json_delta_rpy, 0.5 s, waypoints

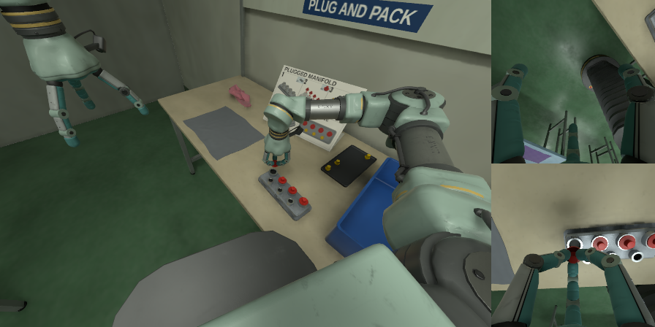R 484 -288 111, 10 -11 -99, -93 36 -13, 10, tips 0 -13 146, 12 7 146, -11 6 145. L 520 154 385, 0 0 -100, 0 -100 0, 142, tips 0 82 147, 71 -41 147, -71 -41 147. Base. Head -20 48. Camera 101 -28 601, 63 -23 -75, -34 -94 0

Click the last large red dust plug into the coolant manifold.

{"right": {"position": {"x": 0.9, "y": -1.5, "z": -0.5}, "grip": 0.00, "thumb": {"thumb_x": 0.0, "thumb_y": 6.3, "thumb_z": -3.1}, "index": {"index_x": -7.9, "index_y": -3.8, "index_z": -4.0}, "middle": {"middle_x": 6.9, "middle_y": -5.2, "middle_z": -4.0}}, "left": {"position": {"x": -0.1, "y": 0.0, "z": -0.1}, "rotation": {"roll": 0.0, "pitch": 0.1, "yaw": 0.0}}, "base": {"forward": 0.1, "left": 0.0, "turn_left": 0.0}}
